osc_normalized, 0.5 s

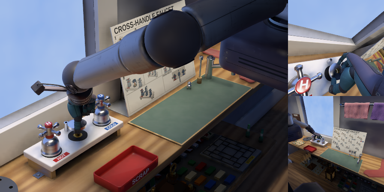R 513 284 82, -1 0 -100, 81 -59 -1, 30, tips 16 16 108, 16 77 108, 6 45 63, -10 42 56, -22 42 51. Base. Camera -370 872 734, 64 -61 -47, -69 -73 1

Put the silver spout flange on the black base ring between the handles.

[-0.001, 0.000, -0.076, 0.000, 0.000, 0.000, 0.70, 0.000, 0.000, 0.000, 0.000, 0.000, 0.000, 0.000, 0.000, 0.000, 0.000, 0.000, 0.000, 0.000, 0.000, 0.000, 0.000, 0.000, 0.000]
